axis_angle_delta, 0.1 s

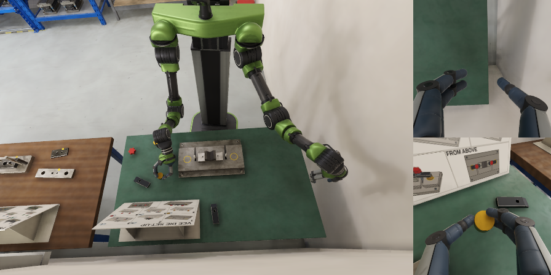R 700 -206 922, 67 -34 -66, -31 -94 18, 23, tips 0 -20 144, 12 15 145, -12 25 147. L 673 609 1032, 0 0 -100, -2 100 0, 53, tips 0 36 146, 12 -34 147, -12 -34 147. Base. Camera 1005 155 1997, -46 -11 -88, -12 99 -6

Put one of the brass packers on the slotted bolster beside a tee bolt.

right position: -3.0 4.3 2.7; rotation: 0.02 0.05 -1.00 10.0; gripper: 0.9; thumb: 0.0 1.1 -0.4; index: 0.0 -0.3 -0.1; middle: 0.0 -1.6 -0.5
left position: 0.0 0.1 0.0; gripper: 5.4; thumb: 0.0 0.0 0.0; index: 0.0 0.0 0.0; middle: 0.0 0.0 0.0
base: 0.0 0.0 0.0
